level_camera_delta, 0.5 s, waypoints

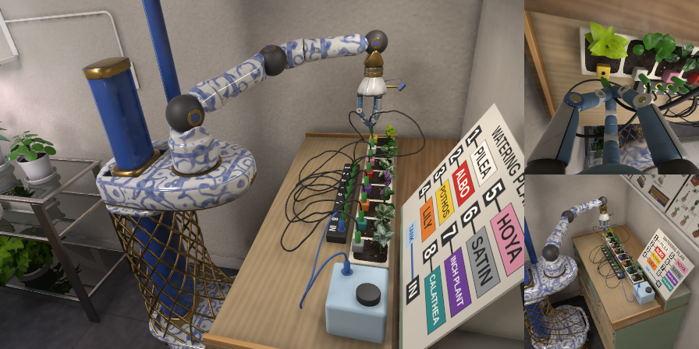R 307 516 1186, -7 99 -13, -64 -15 -76, 0, tips 0 -8 145, 7 1 148, -7 3 148. Base. Camera 661, -6 50 87, 99 11 0

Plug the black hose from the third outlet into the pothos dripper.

R503495496500500500501t500502499i489497494m511495494 B500500500
